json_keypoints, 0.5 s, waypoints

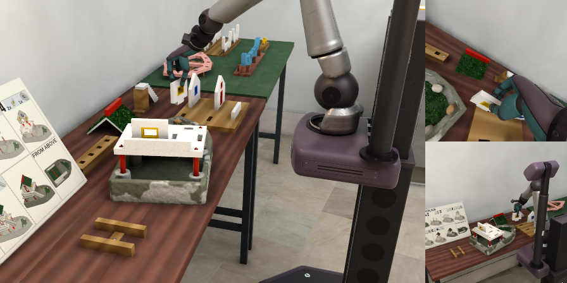R 566 -147 165, 0 0 -100, 98 -21 0, 7, tips 15 35 124, 24 56 126, 6 57 125, -10 43 56, -22 42 51. Camera 50 1208 635, 25 -87 -43, -96 -29 1
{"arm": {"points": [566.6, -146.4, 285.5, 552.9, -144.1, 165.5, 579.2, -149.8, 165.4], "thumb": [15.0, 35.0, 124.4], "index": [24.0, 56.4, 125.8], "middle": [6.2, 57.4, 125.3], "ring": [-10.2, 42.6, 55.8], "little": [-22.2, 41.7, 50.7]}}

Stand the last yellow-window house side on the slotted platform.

{"arm": {"points": [536.3, 22.0, 329.9, 530.0, 29.5, 209.9, 543.5, 14.8, 209.9], "thumb": [16.9, 51.1, 118.7], "index": [21.9, 46.6, 122.1], "middle": [5.4, 50.4, 121.8], "ring": [-10.7, 42.1, 56.4], "little": [-21.9, 41.7, 50.6]}}
